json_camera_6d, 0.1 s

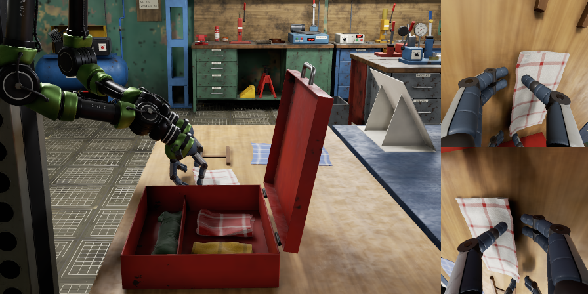R -82 105 1513, 28 92 28, -95 30 -2, 23, tips 0 -21 145, 12 19 147, -12 19 146. L -100 57 1693, 28 92 28, 95 -30 2, 23, tips 0 20 146, 12 -19 147, -12 -19 147. Base. Camera 545, 0 -96 -27
{"right": {"position": [-0.082, 0.105, 1.513], "rotation": [0.099, 0.265, -0.959, -0.954, 0.299, -0.015], "gripper": 0.023, "thumb": [0.000, -0.021, 0.145], "index": [0.012, 0.019, 0.147], "middle": [-0.012, 0.019, 0.146]}, "left": {"position": [-0.100, 0.057, 1.693], "rotation": [-0.104, -0.265, 0.959, 0.953, -0.302, 0.019], "gripper": 0.023, "thumb": [0.000, 0.020, 0.146], "index": [0.012, -0.019, 0.147], "middle": [-0.012, -0.019, 0.147]}, "base": [0.000, 0.000, 0.000]}

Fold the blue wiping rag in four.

{"right": {"position": [-0.082, 0.097, 1.519], "rotation": [0.099, 0.269, -0.958, -0.985, 0.165, -0.055], "gripper": 0.023, "thumb": [0.000, -0.021, 0.145], "index": [0.012, 0.019, 0.147], "middle": [-0.012, 0.020, 0.146]}, "left": {"position": [-0.099, 0.053, 1.684], "rotation": [-0.104, -0.262, 0.959, 0.983, -0.173, 0.060], "gripper": 0.023, "thumb": [0.000, 0.020, 0.146], "index": [0.012, -0.020, 0.146], "middle": [-0.012, -0.019, 0.147]}, "base": [0.000, 0.000, 0.000]}
